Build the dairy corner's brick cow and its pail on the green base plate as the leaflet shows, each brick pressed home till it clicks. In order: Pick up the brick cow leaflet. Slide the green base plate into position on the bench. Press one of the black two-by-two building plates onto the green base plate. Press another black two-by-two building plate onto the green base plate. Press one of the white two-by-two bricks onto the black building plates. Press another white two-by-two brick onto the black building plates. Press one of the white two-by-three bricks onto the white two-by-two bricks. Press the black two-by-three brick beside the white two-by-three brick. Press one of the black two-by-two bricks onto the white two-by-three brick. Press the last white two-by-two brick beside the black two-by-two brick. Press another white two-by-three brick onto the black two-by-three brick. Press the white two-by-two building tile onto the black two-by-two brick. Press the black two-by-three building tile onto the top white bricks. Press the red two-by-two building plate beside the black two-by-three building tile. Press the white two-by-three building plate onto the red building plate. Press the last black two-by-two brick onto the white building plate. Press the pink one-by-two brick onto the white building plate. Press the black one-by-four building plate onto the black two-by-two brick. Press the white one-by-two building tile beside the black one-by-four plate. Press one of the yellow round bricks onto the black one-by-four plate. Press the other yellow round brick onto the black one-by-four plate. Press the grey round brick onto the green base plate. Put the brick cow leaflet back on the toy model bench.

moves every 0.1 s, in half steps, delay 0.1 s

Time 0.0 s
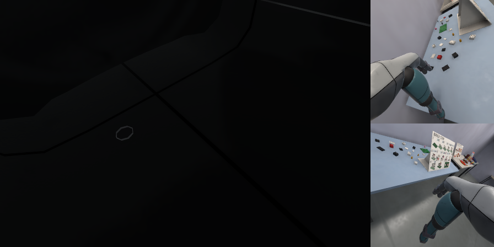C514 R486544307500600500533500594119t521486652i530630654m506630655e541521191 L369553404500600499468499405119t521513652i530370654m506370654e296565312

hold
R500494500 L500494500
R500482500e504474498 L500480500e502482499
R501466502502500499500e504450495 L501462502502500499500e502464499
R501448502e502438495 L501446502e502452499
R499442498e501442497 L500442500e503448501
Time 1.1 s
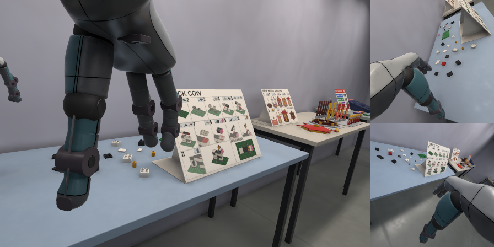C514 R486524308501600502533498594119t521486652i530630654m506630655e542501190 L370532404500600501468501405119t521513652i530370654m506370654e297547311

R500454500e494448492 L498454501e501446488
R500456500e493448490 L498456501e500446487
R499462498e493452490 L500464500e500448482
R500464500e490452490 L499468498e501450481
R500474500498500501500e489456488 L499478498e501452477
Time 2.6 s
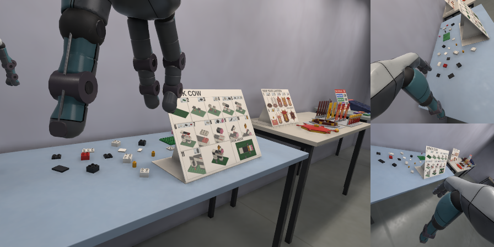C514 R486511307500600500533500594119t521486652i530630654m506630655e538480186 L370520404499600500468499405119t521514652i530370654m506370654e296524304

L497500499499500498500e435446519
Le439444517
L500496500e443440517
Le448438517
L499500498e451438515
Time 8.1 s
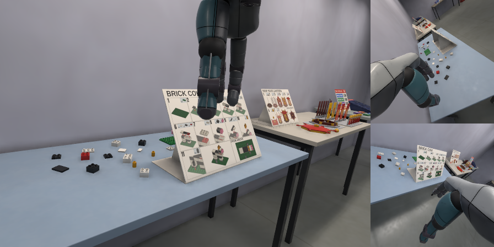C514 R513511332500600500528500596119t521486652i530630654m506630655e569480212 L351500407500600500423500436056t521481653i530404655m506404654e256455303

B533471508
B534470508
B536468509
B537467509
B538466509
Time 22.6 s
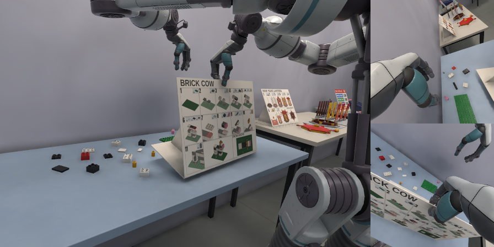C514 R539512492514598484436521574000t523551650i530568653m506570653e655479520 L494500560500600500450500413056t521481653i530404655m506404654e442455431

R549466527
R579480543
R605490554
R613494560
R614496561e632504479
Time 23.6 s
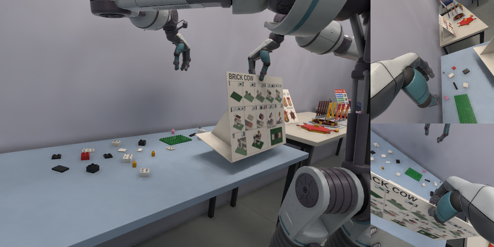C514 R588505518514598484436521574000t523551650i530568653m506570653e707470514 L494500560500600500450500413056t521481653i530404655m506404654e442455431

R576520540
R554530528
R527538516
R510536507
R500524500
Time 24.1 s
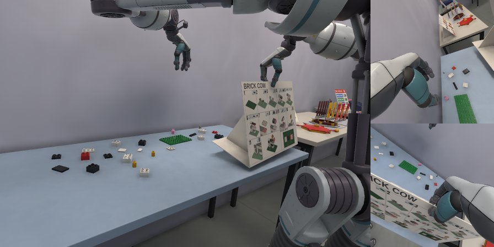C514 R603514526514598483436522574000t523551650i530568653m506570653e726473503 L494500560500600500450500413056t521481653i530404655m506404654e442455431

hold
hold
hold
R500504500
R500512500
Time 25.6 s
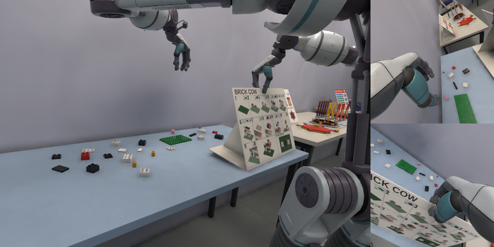C514 R596521534515598483436522574000t523551650i530568653m506570653e719476506 L494501560500600500450500413056t521481653i530404655m506404654e442455431

R480520523
R482516521
R484512516
R492508511
R496506507
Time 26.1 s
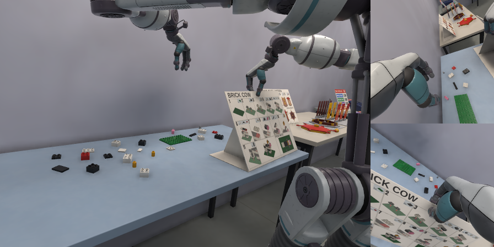C514 R591525539515597483436522574000t523551650i530568653m506570653e713479509 L494500560500600500450500413056t521481653i530404655m506404654e442455431

hold
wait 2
Rt501512495i499490496m500496498
Rt500501500i500499500m500499500
Rt500499500i500501500m500501500
hold
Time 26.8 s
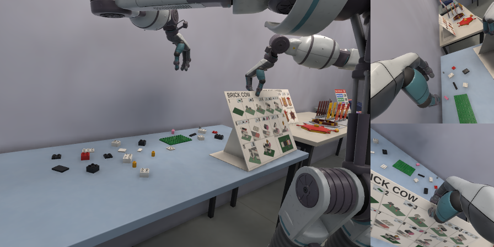C514 R591525539515598483436522574000t523550651i530568653m505570653e713479509 L494501560500600500450500413056t521481653i530404655m506404654e442455431

Rt500500499i500501500m500502500
R499502501i500502500m500502500
R494488508t500496500i500505500m500505500
R487470516t500489502i500510501m500509501
R479448524t499482502i500514501m500512501
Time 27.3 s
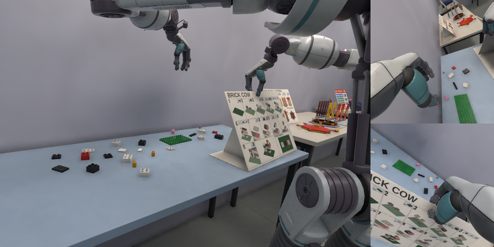C514 R590525540514598483436522574005t522546651i530571653m506573653e712478509 L494501560500600500450500413056t521481653i530404655m506404654e442455431

R475436525t499483502i500514501m500513501
R477440525t499488501i500511501m500510501
R483456517m500506500
R493478510i500503500m500503500
R499492504
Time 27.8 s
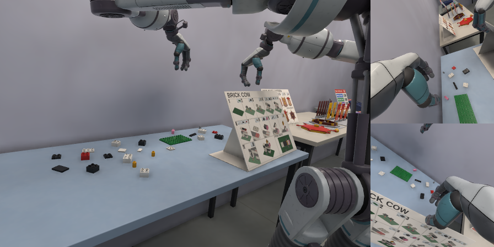C514 R585511546515598483436522574042t521526653i530589655m506589655e706471514 L494501560500600500450500413056t521481653i530404655m506404654e442455431

hold
R500498500
hold
hold
R520500500 L500526497500502500500t500496501i500504500m500503501
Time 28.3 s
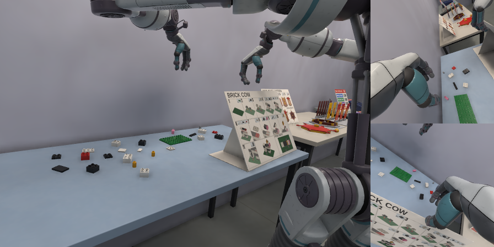C514 R585510547515598483436522574044t521526653i530590655m505591654e705470514 L494500560500600500450500413056t521481653i530404655m506404654e442455431

R547498501 L500556494500504500500t500495501i500505500m500504501
R578494504 L500590489500506500500t500495500i500505500m500505500
R600490504 L500610486500510500500t500496499m500502499
R615490504 L499626484500512500500t501488498i500508499m500504499
R617490504 L500632486500514500500t500501500i500501500m500501500e503528500
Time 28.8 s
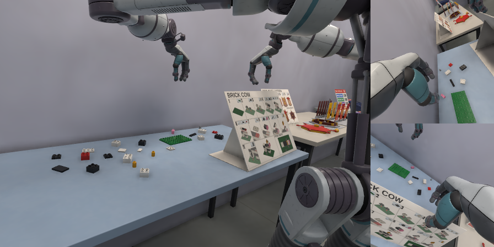C514 R603509547514598484436522574044t521526653i530590655m505591654e724469506 L494521558500600500445500417045t521474653i530409655m506408654e442461429

R617490504 L497632486501514501500t501495500i500505499m500503500
R619490506 L497632486501514501500t500505501i500497500m500500501
R615488504 L496632484500514500500
R606490504 L499632484500514500500m500499500
R585494503 L499630484500514500500e516544516
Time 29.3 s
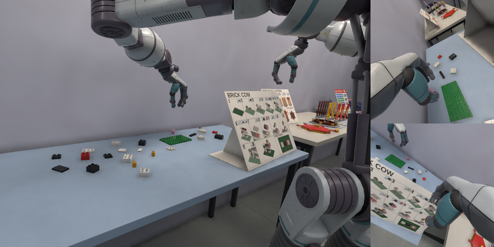C514 R631506548514598484436521574044t521526653i530590655m505591654e743466492 L493553555500600500435500424042t522473653i530411654m506410655e444469431

R559494503 L496622487501512501500e517544517
R530498501 L496598493501508501500e516538513
L499574493e513532510
R499500501 L499538499e507516504
Le501504501
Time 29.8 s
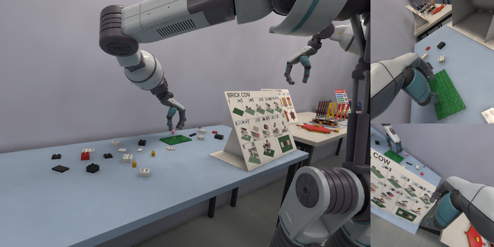C514 R644505549514598484436522574044t521526653i530590655m505591654e752464483 L493582551500600500428500431044t522474653i530410654m506410654e448480435

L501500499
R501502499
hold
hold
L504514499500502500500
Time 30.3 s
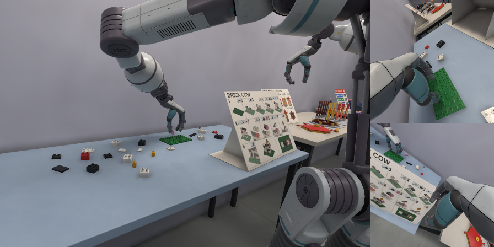C514 R644505549514598484436522574044t521526653i530590655m505591654e752464483 L493583551500600500428500430044t522474653i530410654m506410654e448481435

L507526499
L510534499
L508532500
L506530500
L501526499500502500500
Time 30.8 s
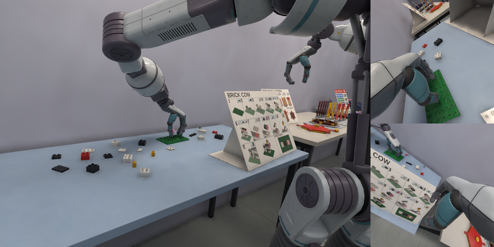C514 R644505549515598483436522574044t521526653i530590655m505591654e752464483 L495589551500600500428500431044t522474653i530410654m506410654e450484436

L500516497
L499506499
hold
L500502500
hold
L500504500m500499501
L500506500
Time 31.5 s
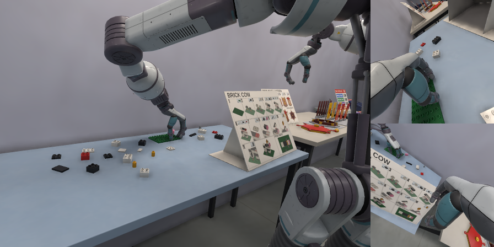C514 R644505549515598483436522574044t521526653i530590655m505591654e752464483 L495593551500600500427500432043t522474653i530410654m506411654e451486437

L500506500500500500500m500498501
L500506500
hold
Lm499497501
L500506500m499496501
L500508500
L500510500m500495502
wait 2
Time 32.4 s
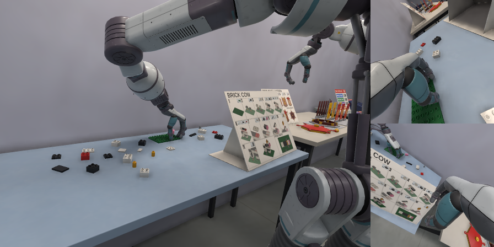C514 R644505549514598484436522574044t521526653i530590655m505591654e752464483 L495593551500600501427501432043t522474653i530410654m506411654e451487437

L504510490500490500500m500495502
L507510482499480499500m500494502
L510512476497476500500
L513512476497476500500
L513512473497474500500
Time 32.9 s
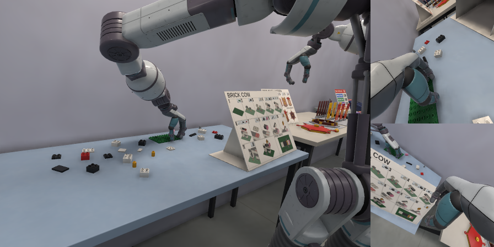C514 R644505549514598483436522574044t521526653i530590655m505591654e752464483 L497593548500600502439502420046t522474653i530410654m505406655e448483433

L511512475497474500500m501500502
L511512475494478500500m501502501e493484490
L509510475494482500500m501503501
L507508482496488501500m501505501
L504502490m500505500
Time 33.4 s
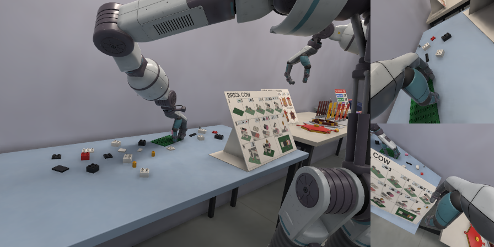C514 R645505549514598483436522574044t521526653i530590655m505591654e752464483 L499593543500600502455502411046t522475653i530410654m506405655e446480430

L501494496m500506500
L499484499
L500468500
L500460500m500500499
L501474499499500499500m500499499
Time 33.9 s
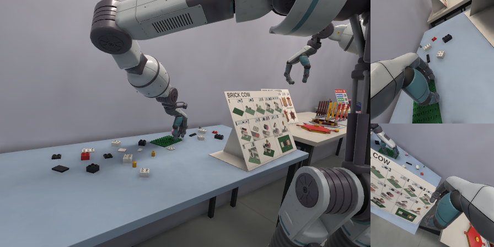C514 R644504549515598484436522574044t521526653i530590655m505591654e752464483 L499588542500600501456500410043t522475653i530410654m506411655e445478428

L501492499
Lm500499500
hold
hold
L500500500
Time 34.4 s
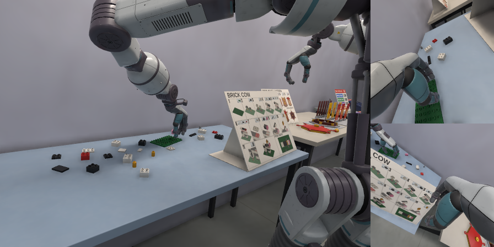C514 R644505549515598483436522574044t521526653i530590655m505591654e752464483 L499586542500600500456500410044t522475653i530410654m506410655e444476427

L490502501500502500500
L470504501500506500500
L453508501500510500500
L443510503500514500500
L443514503500514500500
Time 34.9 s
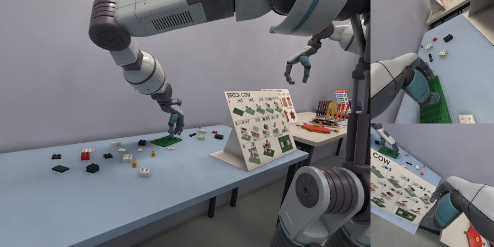C514 R644505549515598484436522574044t521526653i530590655m505591654e752464483 L491587543500600500450500414044t522475653i530410654m506410655e444476427

L449518503500512500500
L463524503501508501500
L482532501e506512511
L496530501
hold
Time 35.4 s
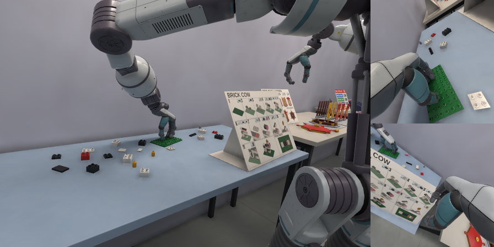C514 R644505549515598484436522574044t521526653i530590655m505591654e752464483 L483592543500600500444500417045t522475653i530410654m506410655e445478427

L501516499500502500500
Lt499498500
hold
hold
L511514506501498499500
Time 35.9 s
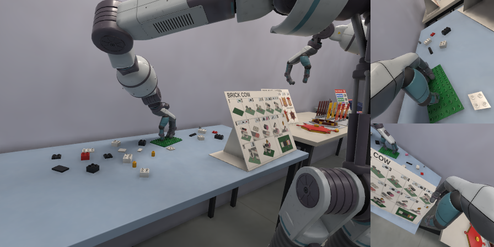C514 R645505549514598483436522574044t521526653i530590655m505591654e752464483 L483592543499600499444499417045t522475653i530410654m506410655e445478429

L523514511503494497500
L531514514503492497500t500496501
L535514513503492497500t502494500i500497501
L535508507503492497500
L535508501501490499500t502498500i500496501m500498501
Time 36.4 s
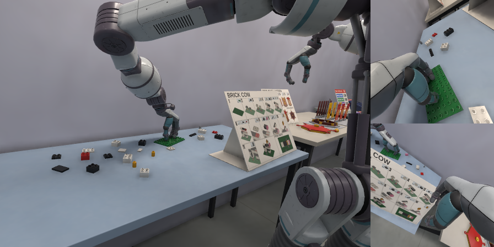C514 R644505549515598483436522574044t521526653i530590655m505591654e752464483 L488593546500600500449500414041t520473653i530412654m506411654e446479431

L537510497499490499500t502500500m500498500
L537510494499490499500
L534510489500492500500t502501500i501497501
L530510487500494500500t502502500
L520510492
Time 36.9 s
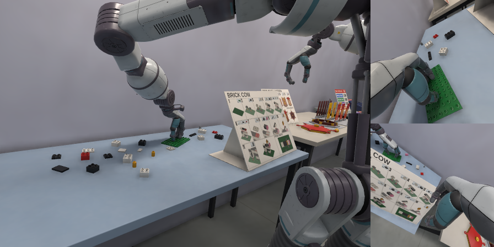C514 R644505549515598483436522574044t521526653i530590655m505591654e752464483 L497593545500600501457501410041t521471653i530410655m506409654e446479431

Lt502503500
Lt502504500i501497500
Lt502504501m500501500
L506508497i501496500
L506502497t501505501
L504494496
L503480497
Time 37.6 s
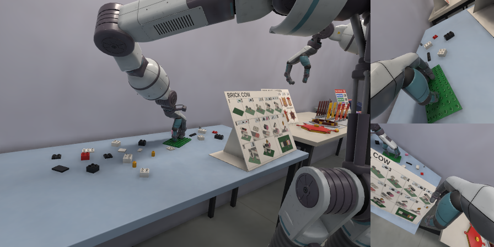C514 R644505549515598483436522574044t521526653i530590655m505591654e752464483 L498593545500600501457501410042t522472653i530410654m506410654e446479431

L501464499t500504501
L500454500t499500500i499501500
L501450499t499498500i499503500
L503468500
L500490500
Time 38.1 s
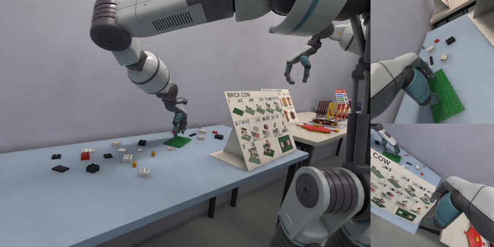C514 R644504549515598484436522574044t521526653i530590655m505591654e752464483 L498582545500600501458501409046t522476654i530409655m506410654e444475428

Lt500499500
hold
hold
hold
Lt500501500i500498501
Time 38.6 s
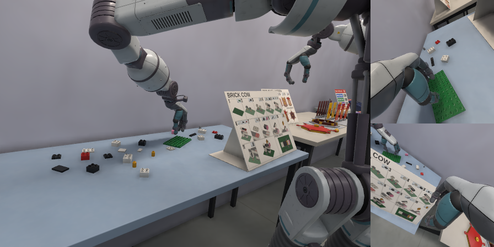C514 R644505549515598484436522574044t521526653i530590655m505591654e752464483 L498582545500600500458500409045t522475654i530410655m506410654e444475428

Lt499509501i498488502m500510496
Lt499523501i495475501m501527475
Lt500532499i493471499m502534451
Lt501526498i494474496m502524451
Lt501518497
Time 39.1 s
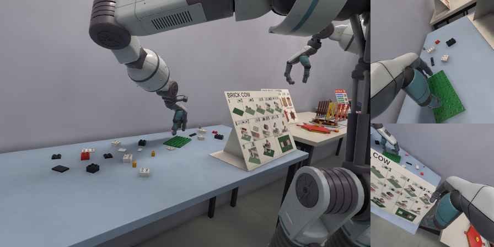C514 R644505549515598484436522574044t521526653i530590655m505591654e752464483 L498582545500600500458500409064t521496655i525385657m507438628e444475428

Lm501501486
hold
Li500499500m500499496
hold
hold
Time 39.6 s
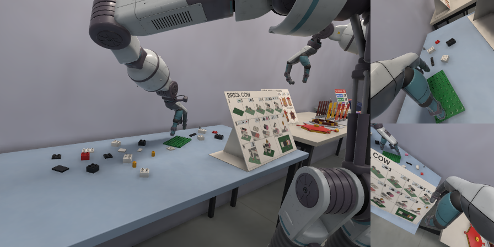C514 R644505549515598483436522574044t521526653i530590655m505591654e752464483 L498582545500600500458500409085t522513652i522371653m509446594e444475428

L501500501e501512493
Le503524489
L500500500e503528486
Le504526484
Le506526486
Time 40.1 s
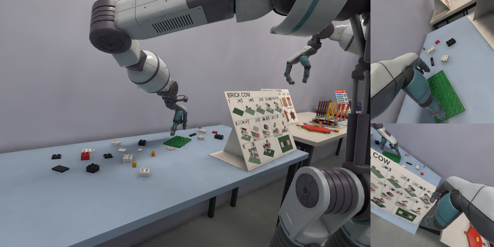C514 R644505549514598483436522574044t521526653i530590655m505591654e752464483 L498582545500600500458500409084t522513652i522372653m508446593e445479426

L501498501e506528486
L501504499499502501500e507532487
L501500501e507530487
Le507530484
Le510534484
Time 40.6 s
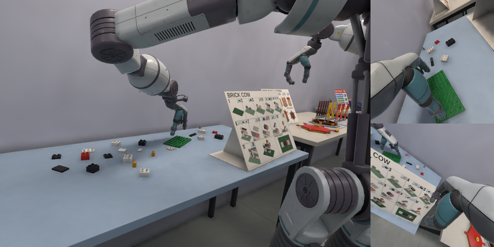C514 R644504549514598484436522574044t521526653i530590655m505591654e752464483 L498582545500600500457500410084t522514652i522372653m508446593e446486422

L501502501e510536484
L500496503e511534486
L501502499e513538484
Le514540483
L501500501e517542483
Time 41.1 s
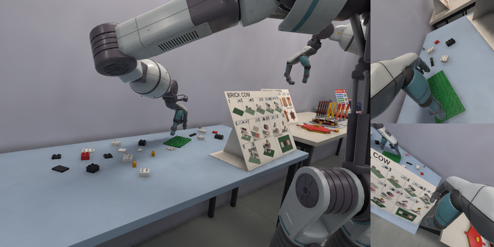C514 R644505549514598483436522574044t521526653i530590655m505591654e752464483 L498582545500600500457500410084t522514652i522372653m508446593e449495418

Le521544484
L500498503501500501500e520540486
Le513526490
hold
hold
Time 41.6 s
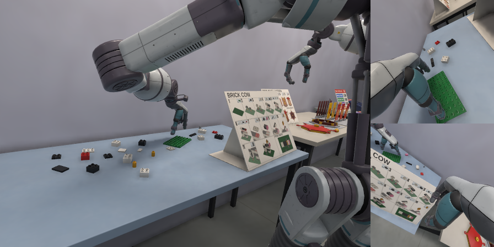C514 R644505549515598483436522574044t521526653i530590655m505591654e752464483 L499582544500600500458500409084t522514652i522372653m508446593e453505414

hold
L499502499
hold
hold
L480500486500492500500t500493501i500503501
